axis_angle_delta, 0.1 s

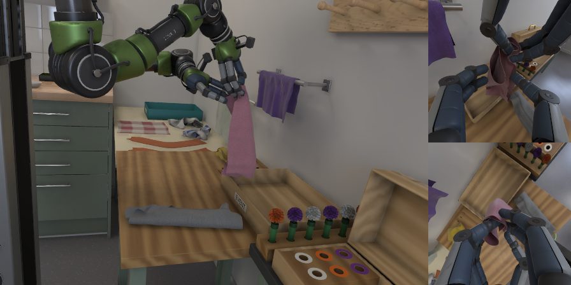R 494 -30 337, 33 -21 -92, -69 -72 -9, 0, tips 0 -4 142, 12 7 145, -12 6 145. L 475 12 308, 70 -63 -35, -67 -74 0, 39, tips 0 29 146, 12 -28 147, -12 -27 146. Camera 199 -919 455, 25 93 -28, 97 -23 10

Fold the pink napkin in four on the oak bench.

right position: 0.0 0.0 0.0; thumb: 0.0 0.9 -0.5; index: 0.0 -0.9 -0.4; middle: 0.0 -0.8 -0.3
left position: 0.3 -0.3 -0.2; gripper: 3.9; thumb: 0.0 0.1 0.0; index: 0.0 -0.1 0.0; middle: 0.0 -0.1 0.0
